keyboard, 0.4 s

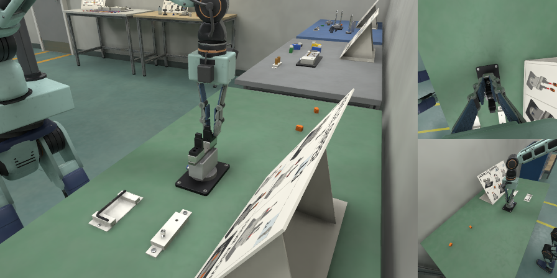R 6 332 679, 0 100 0, 93 0 -36, 15. Base. Camera 455, 0 48 88, 100 0 0

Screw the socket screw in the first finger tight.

> a1 q20 x15
